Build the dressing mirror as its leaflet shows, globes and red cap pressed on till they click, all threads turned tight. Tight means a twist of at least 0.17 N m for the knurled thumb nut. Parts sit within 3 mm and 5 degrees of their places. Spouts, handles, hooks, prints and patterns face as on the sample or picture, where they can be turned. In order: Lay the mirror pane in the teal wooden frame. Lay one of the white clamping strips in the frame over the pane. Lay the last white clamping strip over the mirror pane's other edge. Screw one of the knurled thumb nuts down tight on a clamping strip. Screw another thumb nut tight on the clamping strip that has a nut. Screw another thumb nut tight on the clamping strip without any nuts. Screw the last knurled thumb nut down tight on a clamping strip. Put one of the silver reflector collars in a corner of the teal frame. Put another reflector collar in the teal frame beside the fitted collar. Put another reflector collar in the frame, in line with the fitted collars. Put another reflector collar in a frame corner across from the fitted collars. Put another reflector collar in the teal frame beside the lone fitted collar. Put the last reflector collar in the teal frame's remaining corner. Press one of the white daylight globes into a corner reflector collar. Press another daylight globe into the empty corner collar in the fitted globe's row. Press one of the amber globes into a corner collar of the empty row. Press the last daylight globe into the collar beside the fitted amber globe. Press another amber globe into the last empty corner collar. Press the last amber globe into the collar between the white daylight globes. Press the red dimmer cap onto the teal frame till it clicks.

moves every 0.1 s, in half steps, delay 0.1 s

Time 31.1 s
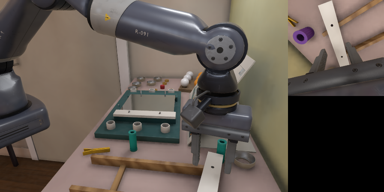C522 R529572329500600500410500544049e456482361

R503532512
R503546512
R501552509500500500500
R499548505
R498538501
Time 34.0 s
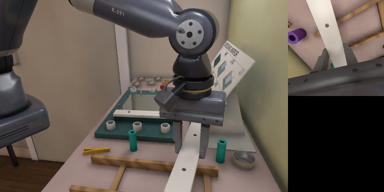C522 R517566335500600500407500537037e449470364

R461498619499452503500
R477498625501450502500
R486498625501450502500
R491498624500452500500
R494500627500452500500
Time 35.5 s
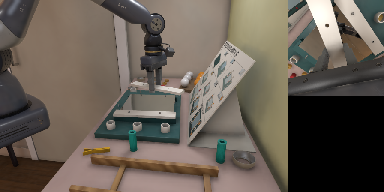C522 R506566433500600499443499418037e442455412

R498498587502466499500
R498500578500470500500
R497500569500474500500
R497502558502476499500
R498502548502480499500
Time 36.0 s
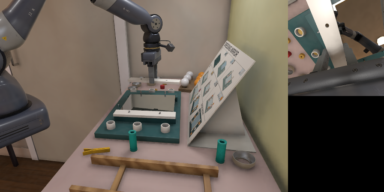C522 R505566455500600499470499405037e442460423

R498502539500484500500
R499504529500490500500
R499506517500494500500
R500506507
R498502501
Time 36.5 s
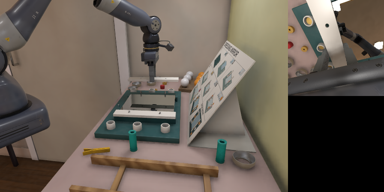C522 R505568463500600499481499402037e443463429

hold
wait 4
R498498497
hold
hold
R499498498
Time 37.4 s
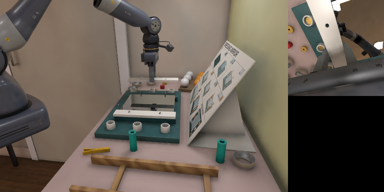C522 R505568463500600500481500402037e443463429

hold
R499502498
R497520499
R495540499
R495548499
R497544499
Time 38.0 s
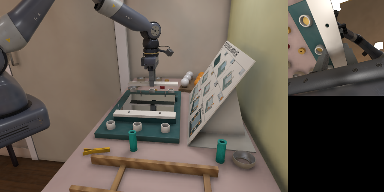C522 R505574463500600499481499402037e444465429

R497532499
R497526499
R497520499
R499516498
R499508498
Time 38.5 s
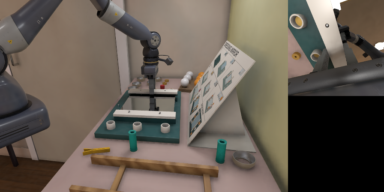C522 R504582463500600499481499402037e447470431

hold
hold
R499498498500500500510
hold
hold
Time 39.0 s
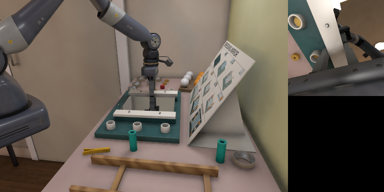C522 R504583463500600499481499402044e448470431

hold
R497496499
R499480505
R500464516
R506460541
R507468563
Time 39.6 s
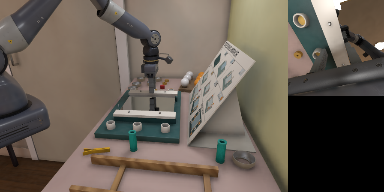C522 R504581464500600499481499402047e446469432

R509478578
R509486578
R507490575502502499500
R507494566
R506496557
